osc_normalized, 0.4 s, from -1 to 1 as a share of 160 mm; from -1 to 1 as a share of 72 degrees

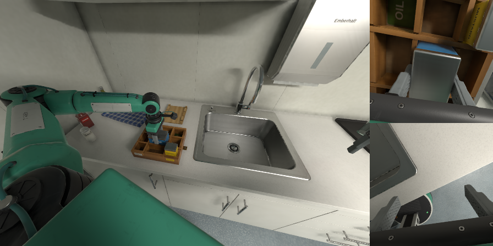R 611 -388 217, 0 0 -100, 0 -100 0, 110. L 431 368 71, 1 0 -100, -95 -31 0, 58. Base. Camera 127 41 559, 64 36 -68, 49 -87 0

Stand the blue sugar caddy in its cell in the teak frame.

[0.000, 0.000, 0.000, 0.000, 0.000, 0.000, -1.00, 0.000, -0.005, -0.008, 0.000, 0.004, -0.003, -0.38, 0.000, 0.000, 0.000]
